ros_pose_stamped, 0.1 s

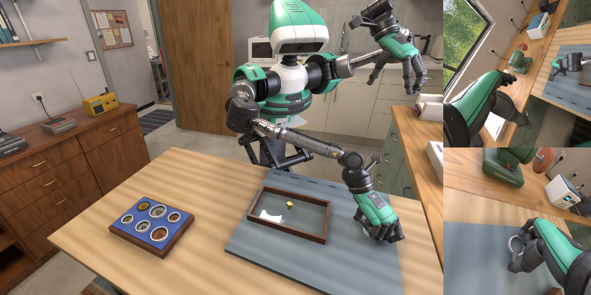R 670 -151 15, 0 0 -100, 100 9 0, 25, tips 16 19 107, 17 75 108, 6 43 74, -10 41 66, -22 39 60. L 493 27 363, 0 0 -100, -100 0 0, 96, tips 15 12 123, 21 -106 124, 4 -106 125, -13 -107 122, -28 -104 102. Base. Camera 905 -671 564, -81 31 -49, 39 92 -8
right_pose: {position: {x: 0.6698, y: -0.1515, z: 0.0149}, orientation: {x: -0.673, y: -0.740, z: 0.001, w: 0.001}}
right_gripper: {position: 0.0252}
right_thumb: {thumb_x: 0.0164, thumb_y: 0.0189, thumb_z: 0.1066}
right_index: {index_x: 0.0166, index_y: 0.0748, index_z: 0.1078}
right_middle: {middle_x: 0.0060, middle_y: 0.0434, middle_z: 0.0739}
right_ring: {ring_x: -0.0099, ring_y: 0.0408, ring_z: 0.0655}
right_little: {little_x: -0.0215, little_y: 0.0389, little_z: 0.0596}
left_pose: {position: {x: 0.4928, y: 0.0270, z: 0.3629}, orientation: {x: 0.708, y: -0.707, z: 0.000, w: 0.000}}
left_gripper: {position: 0.0960}
left_thumb: {thumb_x: 0.0151, thumb_y: 0.0120, thumb_z: 0.1231}
left_index: {index_x: 0.0211, index_y: -0.1057, index_z: 0.1242}
left_middle: {middle_x: 0.0040, middle_y: -0.1062, middle_z: 0.1253}
left_ring: {ring_x: -0.0125, ring_y: -0.1069, ring_z: 0.1216}
left_little: {little_x: -0.0281, little_y: -0.1044, little_z: 0.1022}
base: {forward: 0.0000, left: 0.0000, turn_left: 0.000}

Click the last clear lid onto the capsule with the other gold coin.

right_pose: {position: {x: 0.6694, y: -0.1519, z: 0.0152}, orientation: {x: -0.673, y: -0.740, z: 0.001, w: 0.001}}
right_gripper: {position: 0.0103}
right_thumb: {thumb_x: 0.0163, thumb_y: 0.0219, thumb_z: 0.1058}
right_index: {index_x: 0.0169, index_y: 0.0707, index_z: 0.1065}
right_middle: {middle_x: 0.0060, middle_y: 0.0434, middle_z: 0.0719}
right_ring: {ring_x: -0.0099, ring_y: 0.0408, ring_z: 0.0635}
right_little: {little_x: -0.0210, little_y: 0.0389, little_z: 0.0576}
left_pose: {position: {x: 0.4930, y: 0.0270, z: 0.3627}, orientation: {x: 0.708, y: -0.707, z: 0.000, w: 0.000}}
base: {forward: 0.0001, left: 0.0000, turn_left: 0.000}
